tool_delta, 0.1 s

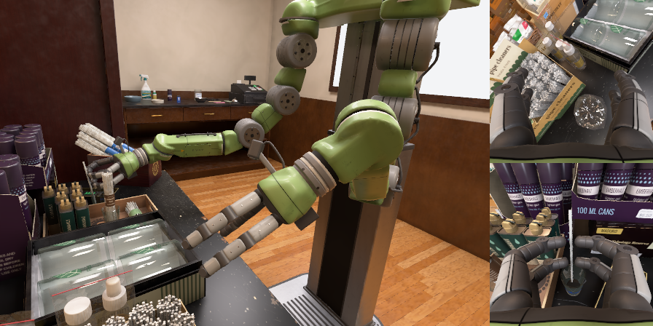R -455 329 787, -74 28 -62, -64 0 77, 11, tips 18 -14 131, 18 13 130, -18 13 131, -18 -13 131. L -24 233 340, -76 64 -12, 23 43 87, 126, tips 18 74 147, 18 -74 147, -18 -74 147, -18 74 147. Camera 441, 1 31 95, 100 -5 0

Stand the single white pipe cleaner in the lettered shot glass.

R500500500500500500505t500498500i500503500m500503500r500497500 L500500500
